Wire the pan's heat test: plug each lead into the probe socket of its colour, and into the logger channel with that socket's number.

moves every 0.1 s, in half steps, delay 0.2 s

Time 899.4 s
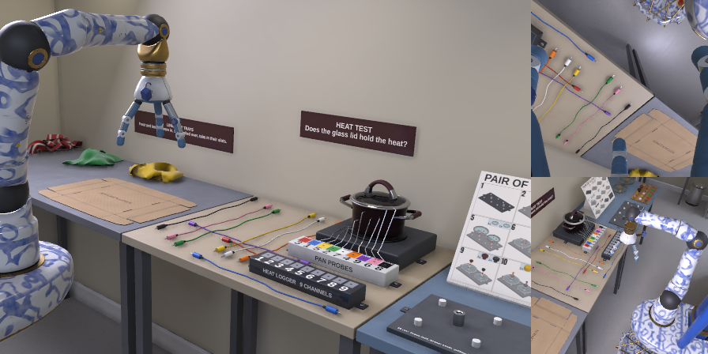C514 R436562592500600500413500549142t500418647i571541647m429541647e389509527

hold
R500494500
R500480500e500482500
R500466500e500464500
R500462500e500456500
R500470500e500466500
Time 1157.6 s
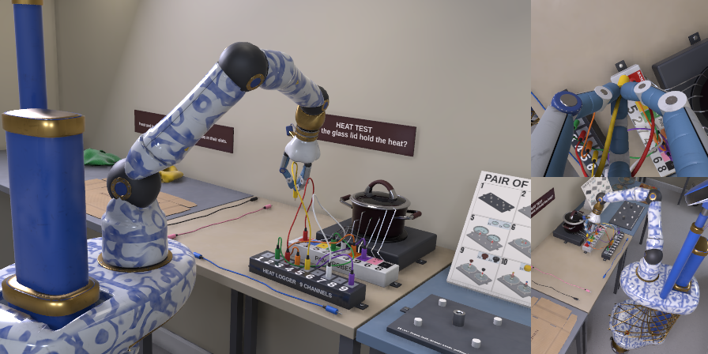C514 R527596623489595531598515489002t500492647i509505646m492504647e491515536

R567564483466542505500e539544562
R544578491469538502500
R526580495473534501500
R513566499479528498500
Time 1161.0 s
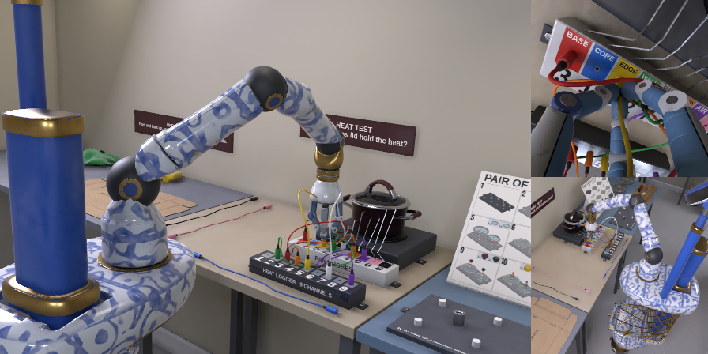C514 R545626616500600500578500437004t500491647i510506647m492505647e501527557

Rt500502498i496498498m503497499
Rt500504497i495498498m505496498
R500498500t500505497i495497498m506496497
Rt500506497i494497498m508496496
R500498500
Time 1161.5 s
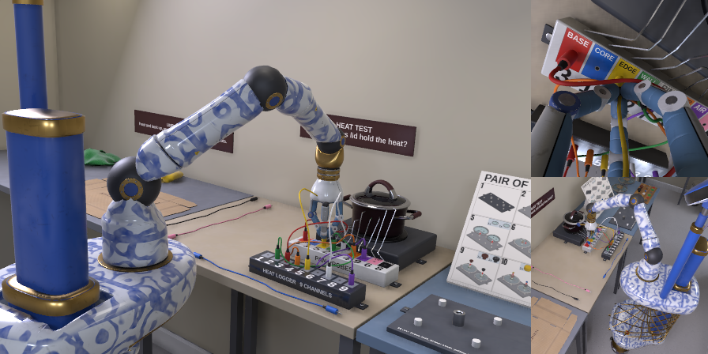C514 R545626617500600500578500437003t500491646i509505647m492504648e501527557

R500496500
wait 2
Rt500497500i501501499m498501499
Rt500493501i504502499m495503499
R500490500t500492500i505503498m495504498
R500480500t500495500i504502499m496503499
R497460500500498500500t500499500i502501500m499501500
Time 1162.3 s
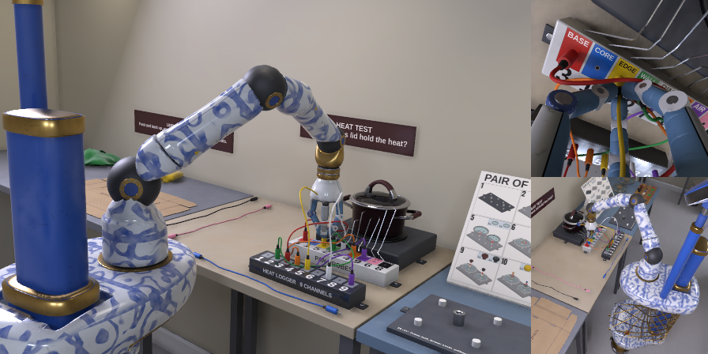C514 R545625617500600501578500437008t500487647i510506646m490506647e501527557

R494442500500494500500t500501500i500500501
R489420503500488500500t500502500e478472488
R481406507500482500500t500501500e472468488
R473396509500474500500e466464491
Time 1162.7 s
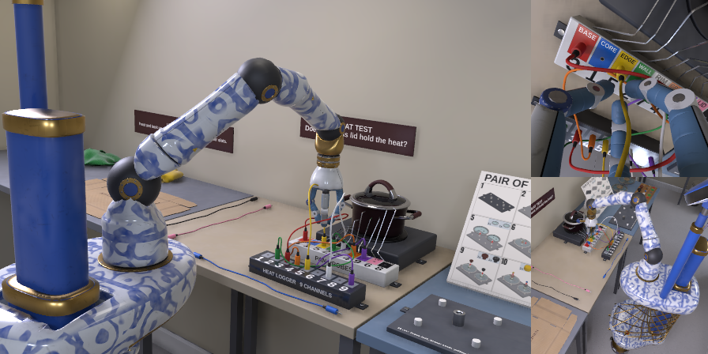C514 R544615617500600501580500440014t500485647i513508646m487508646e498523556

R466392510500468500500e463464491
R453406514499466501500
R436428519499466501500
R416456527500466500500
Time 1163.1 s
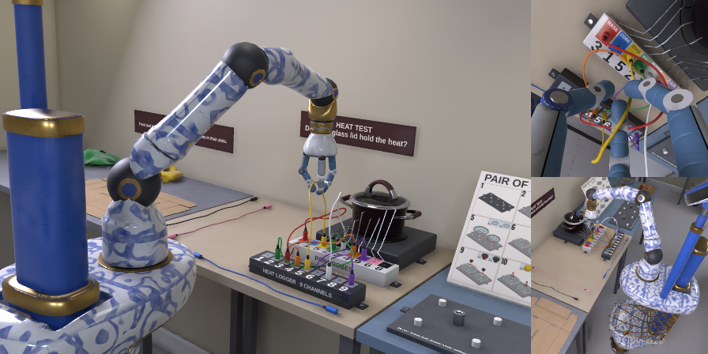C514 R536591619501600501591500460013t500486647i512507647m487508647e489514553

R397474534500466500500m504496498e458468499
R384482538499466499500m509491495e459470503
R380490539499466499500m512486493e459474509
R387518535499468501500m503497498e467484512
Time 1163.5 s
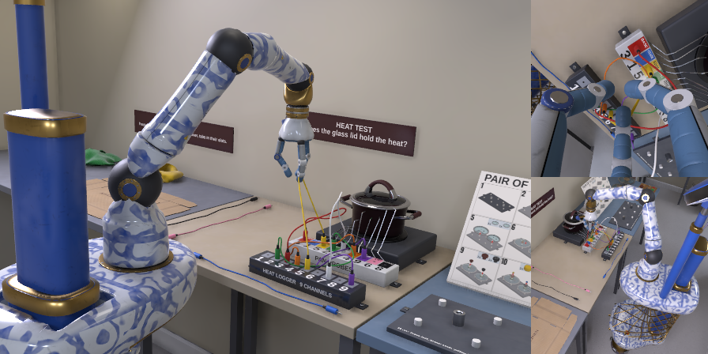C514 R520586625501600502598500481018t500486647i512507647m483512649e483509553

R394536534499468501500e480492516
R397550531500466500500e492498521
R400560531500466500500m499501501e501504527
R401564533501466501500e505510534
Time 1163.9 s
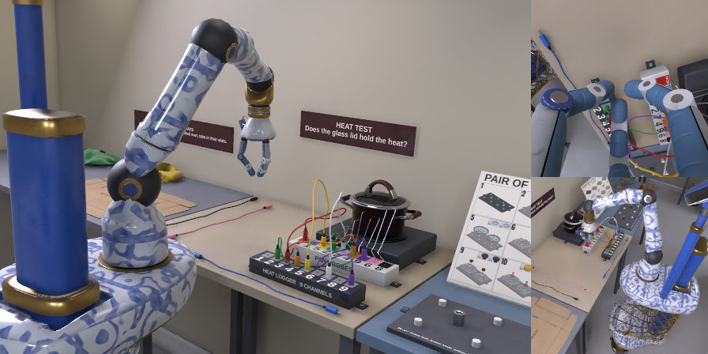C514 R496590632502600501600498505012t500486647i512507647m489506646e475504555

R403564531501466501500e506514541
R402564530500466500500e509518550
R402562530500466500500e507522557
R403562531501466501500e505526564
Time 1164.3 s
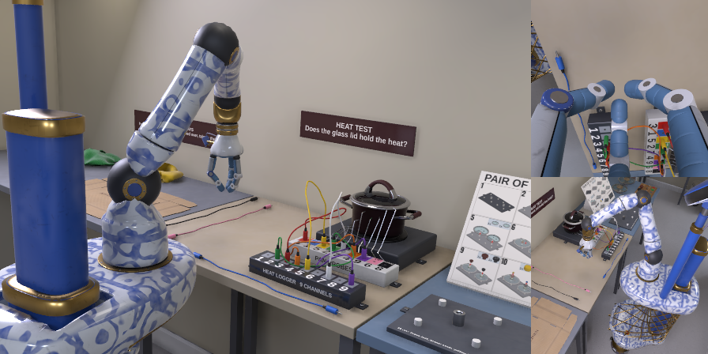C514 R472606639502600501594498533013t500486647i512507647m488507646e476507566

R403564531501466501500e500530569
R407564530501464499500e495534573
R414562526501464499500
R436558519500466500500
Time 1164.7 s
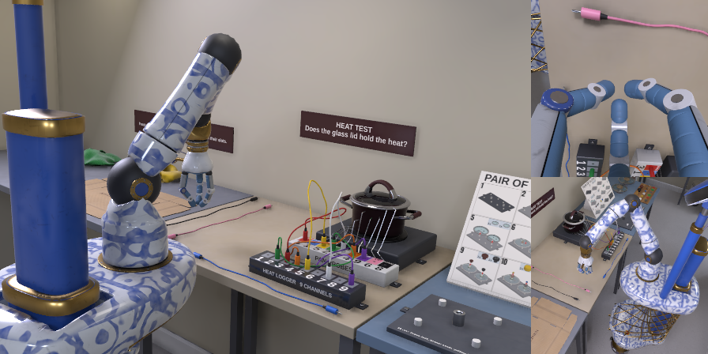C514 R454618645502600501585498553013t500486647i512507647m488507646e476512577

R457552513500468500500
R479538506503476500500
R494524500503484500500
R501510499501492501500
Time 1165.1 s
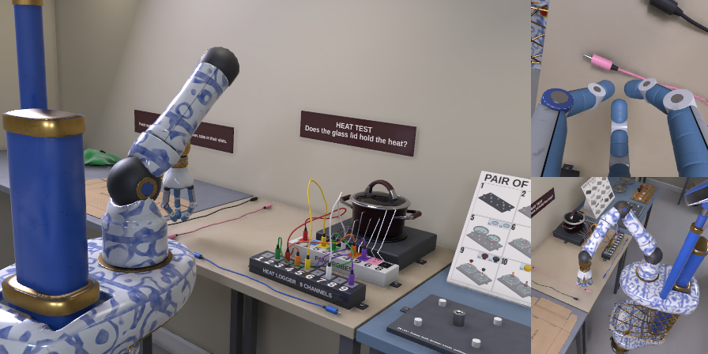C514 R442630649502600502569497572013t500486647i512507647m488507646e475519590

hold
R500498500500500500500
hold
R500500500t500488500i504502500m496503500
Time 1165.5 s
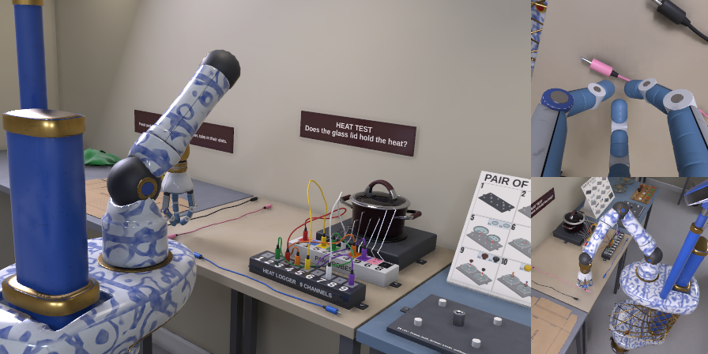C514 R441632649502600503565497576013t500486647i512507647m488507646e475521592

Rt500480500
Rt500479500
Rt500477500m498501500
hold
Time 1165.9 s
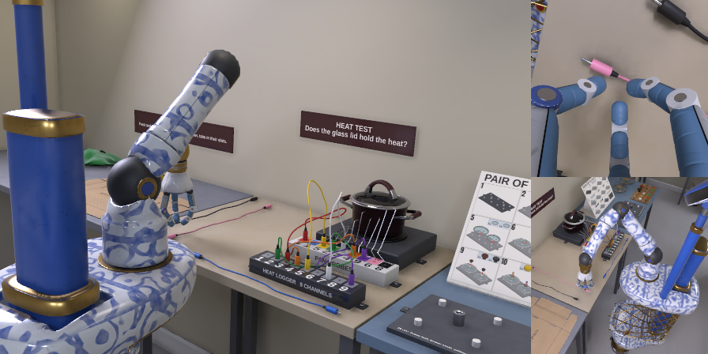C514 R441633649502600503565497576029t500469647i516509647m485509646e475521592

hold
hold
hold
hold
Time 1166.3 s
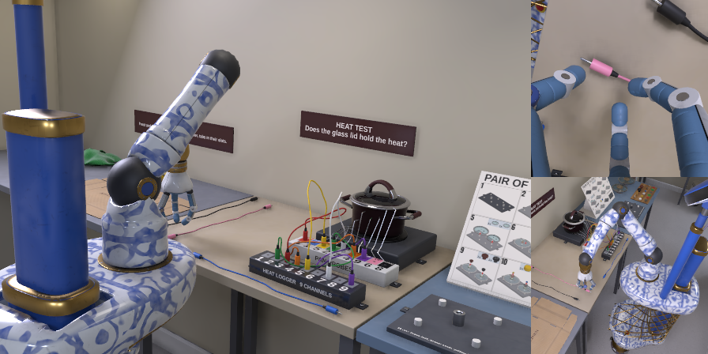C514 R441632649502600503565497576040t500453647i516509647m484509646e475521592

hold
R500512500500498500500
R497528500
R497536500500496500500e505522520
R496536501
R499528499
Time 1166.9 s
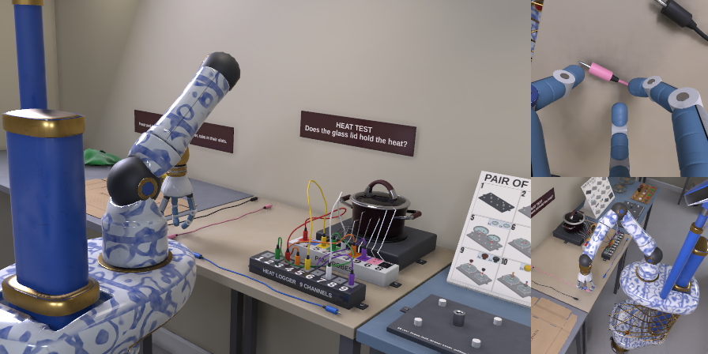C514 R441637649502600503564497577040t500453647i516509647m484509646e475524595

R499516499
R500506500
hold
hold
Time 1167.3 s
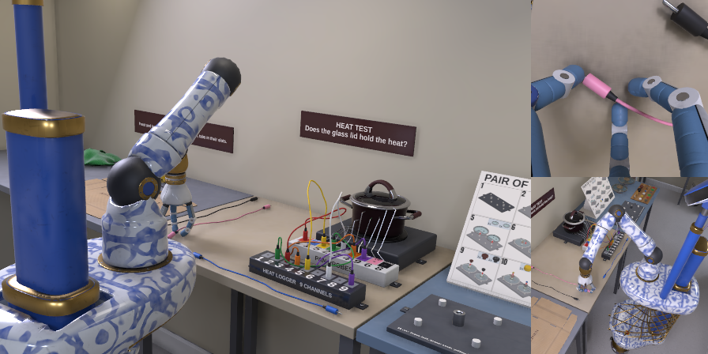C514 R441641649502600503563497577040t500453647i516509647m484509646e476526597

R500502500
Ri492495500m509495500
Ri491495500
hold
Rt500501500
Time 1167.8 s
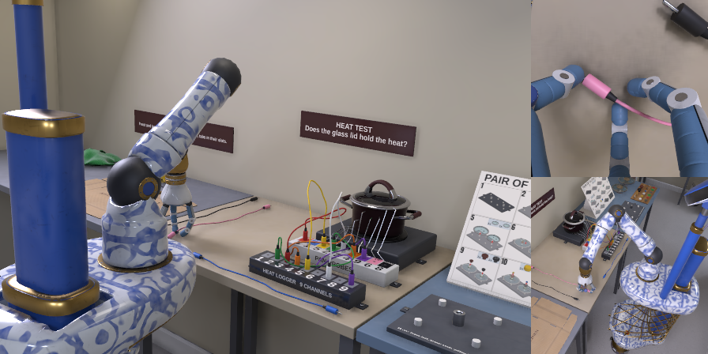C514 R441641649502600503564497577033t500453647i512507647m489507647e476526597

Rm502499500
hold
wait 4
R503498503483500514500
R506494506465500527500
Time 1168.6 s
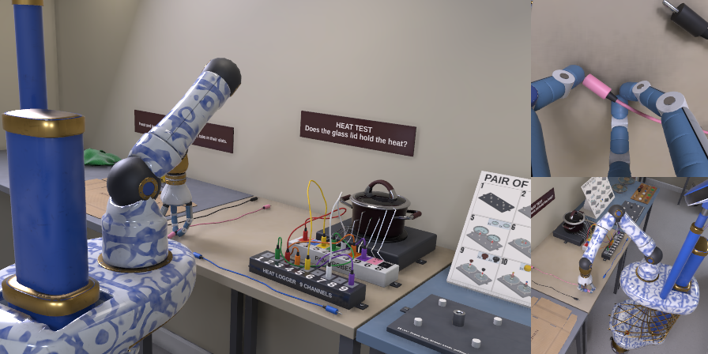C514 R441641649502600502564497577027t500453647i508504647m493504647e476526597

R507492510451500541500e566600526
R505490509444500548500t500499500e553620538
R505492509441500551500e527630549
R504494507441500548500e501632554
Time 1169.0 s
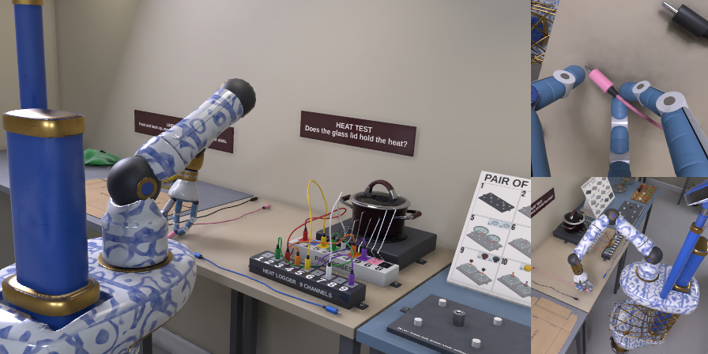C514 R441640650480595476561531573027t500454647i508504647m493504647e485538600

R503496506445500544500e480620552
R503498503455500537500
R501500501474498522500
hold
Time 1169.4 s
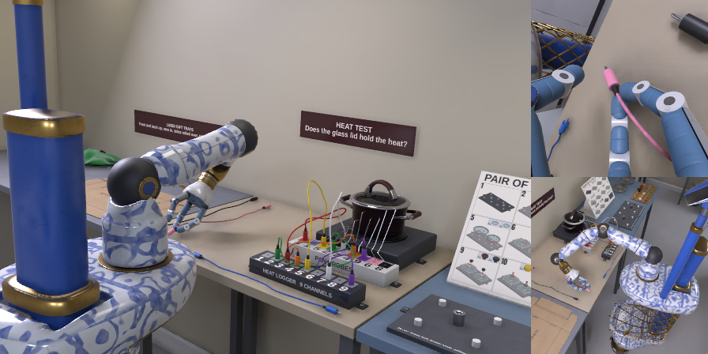C514 R441638650450563440540578549027t500453647i508504647m493504647e485569612

R499500499497500500500
hold
hold
hold
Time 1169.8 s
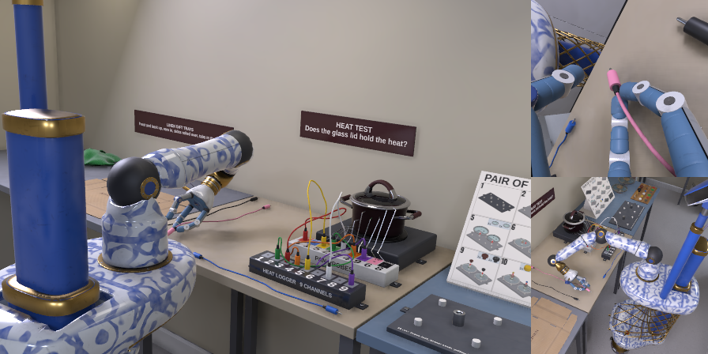C514 R441638650449559437537581545027t500453647i508504647m493504647e484572614

Rt500511500
Rt500520503
Rt500517504
Rt500518502
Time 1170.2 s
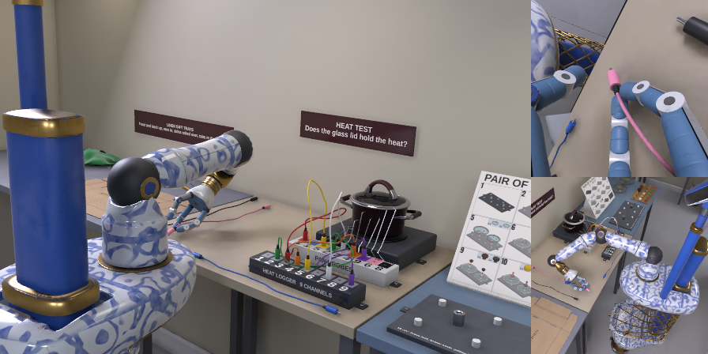C514 R441638650449559437537581545021t500462647i508504647m493504647e484572614

Rt500521498
hold
Rt500511497
hold
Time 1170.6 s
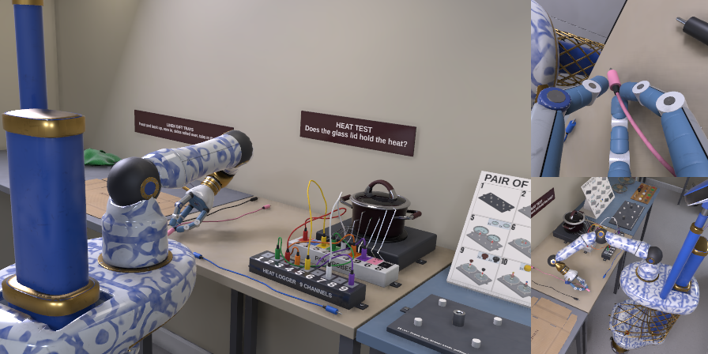C514 R441638650449559437537581545005t500486648i508504647m493504647e484572614

Rt500504498i498499500
Rt500506497i498498499m501498499
Rt500507497i497497499m501497499
Rt500507497i497496498m502496498
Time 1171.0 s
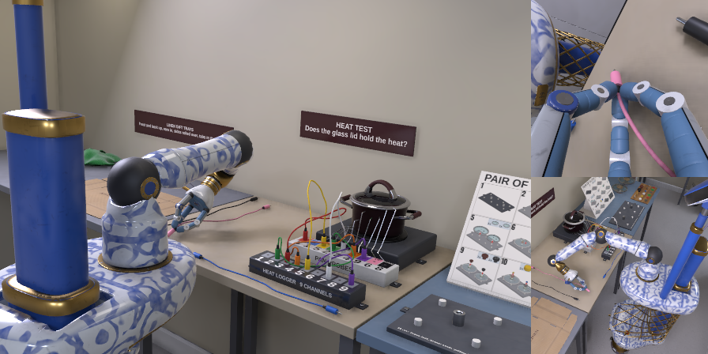C514 R441638650449559437537581545003t500489647i508505647m493505647e484572614

Rt500507497
Ri497495497m502495497
R500496500
R500488500503500500500
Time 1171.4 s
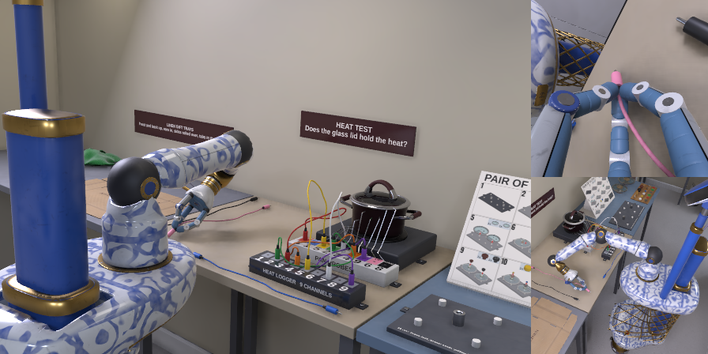C514 R441638650449559437537581545002t500490647i507505647m493504647e484572614

R501478499503498500500
R503460494506498500500
R505440487508496500500
R508418473513494502500e532432458
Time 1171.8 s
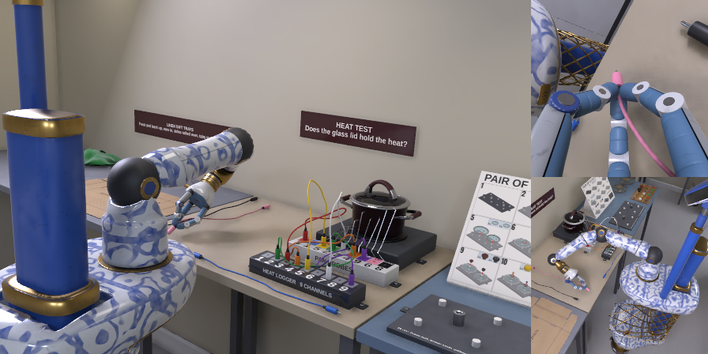C514 R442633650449560438537580548002t500491647i507505647m492503646e485567612

R512404461516494502500e538420444
R518396447517492500500e537410429
R520390440517492500500e530408422
R521388438517490500500e522410416
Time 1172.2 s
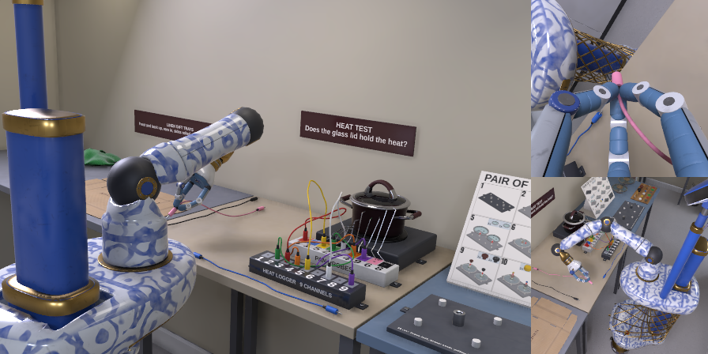C514 R444614642452567443534574558002t500491647i507505647m492503646e492550601

R521388438517490500500e512414414
R521388438517490500500e504420411
R522390436516490502500e497426409
R523394431516488502500e493432405
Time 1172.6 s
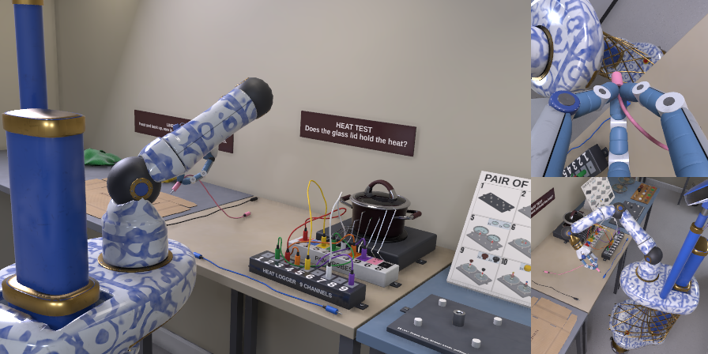C514 R449591629456575450531565570002t500491647i507505647m492503646e495532582

R525400427517488500500e488440403
R529408426516488499500e487450402
R539424430514488500500e490466411
R557452449514488500500e502488429
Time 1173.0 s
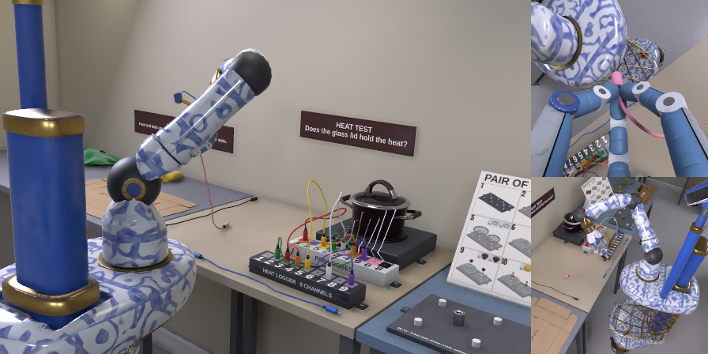C514 R454570614460581457525554580002t500490647i507505647m492503646e493518560

R577482471516488499500e517512451
R596514494516488499500e528526474
R610536509514488498500e520518486
R616546514516488496500e507506496
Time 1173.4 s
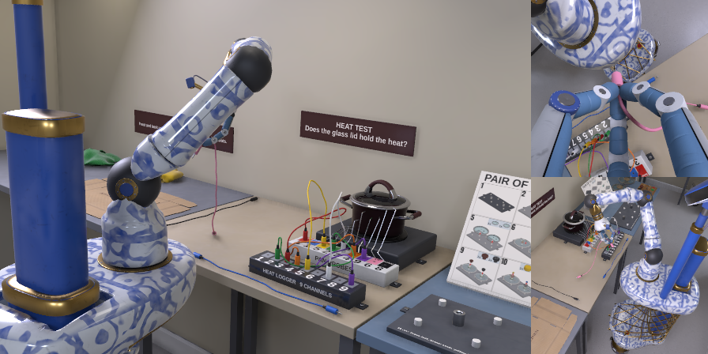C514 R469566607464586465518544588002t500491647i507505647m492503646e495519548

R617548513517486495500e506506497
R617546507517486495500e511512497
R617540499519486493500e519520491
R615530479519486493500e509510475
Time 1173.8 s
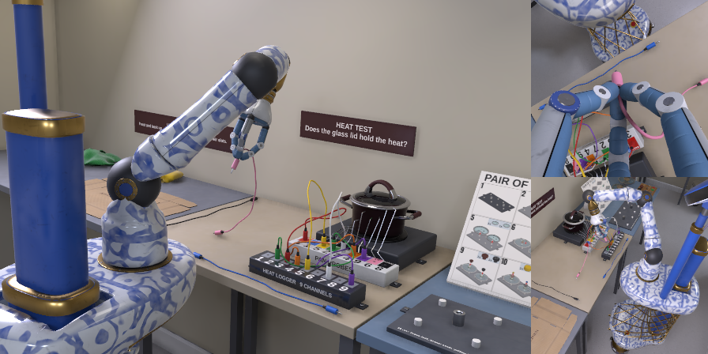C514 R494576610468591472511533594002t500491647i507505647m492503646e497521548

R609518458519486493500e502504462
R604508438516486493500e501504446
R601502424516486493500e506512436
R598500418516488493500e505514432
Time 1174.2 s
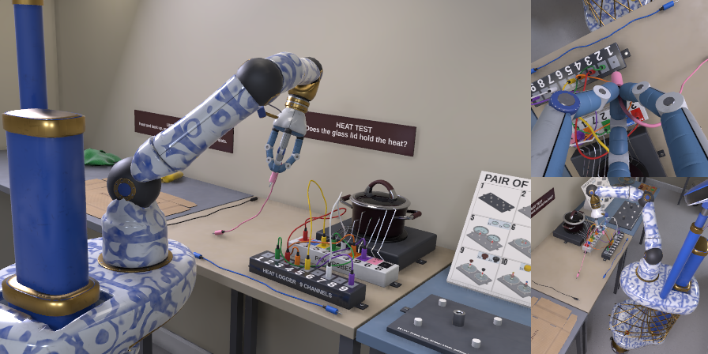C514 R516580603474595481502521598002t500491647i507505647m492503646e499523540

R587502415516488493500e499514432
R566506410514486492500e489512425
R544518409514486492500e482512417
R520544426514486492500e481516416
